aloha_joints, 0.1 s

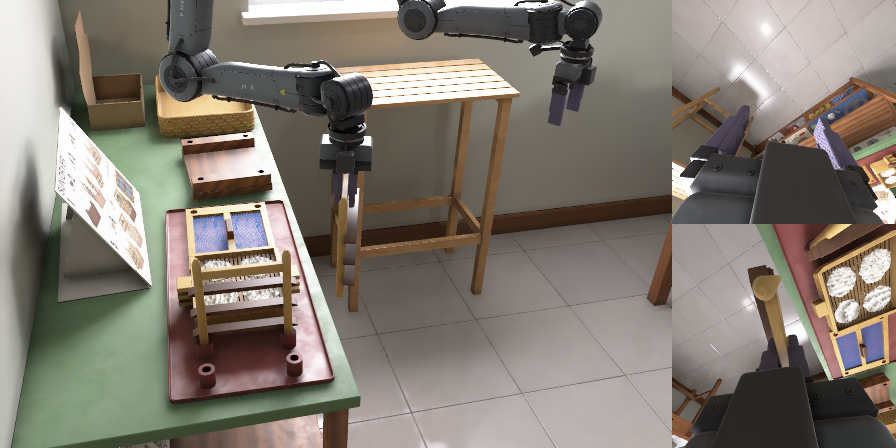R joints -12 6 -11 113 23 -100 46, 350 -228 263, 0 0 -100, -82 -57 0, 16. L joints 21 4 9 80 2 -102 -12, 545 338 309, 0 0 -100, 0 -100 0, 94. Torso joints 786. Base. Camera 1046 -1174 947, -51 67 -53, 79 61 2
[0.370, 0.070, 0.155, 1.398, 0.041, -1.775, -0.210, 1.00, -0.216, 0.112, -0.198, 1.970, 0.394, -1.752, 0.796, 0.17, 0.786, 0.000, 0.000, 0.000]

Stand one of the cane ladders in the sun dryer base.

[0.370, 0.070, 0.155, 1.399, 0.041, -1.774, -0.210, 1.00, -0.270, 0.144, -0.294, 2.029, 0.352, -1.742, 0.784, 0.00, 0.786, 0.000, 0.000, 0.000]
